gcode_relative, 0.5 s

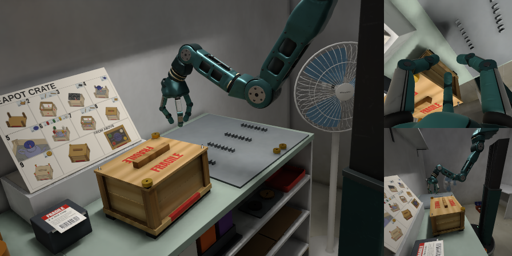R 518 219 192, 1 0 -100, -78 -62 -1, 39, tips 0 -28 153, 24 14 153, -24 14 153. Base. Camera -505 752 619, 81 -46 -37, -53 -84 -11

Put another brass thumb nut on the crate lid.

G91 G1 X-20.5 Y-126.7 Z-39.7 A0.2 B0.1 C-11.5 S39.4
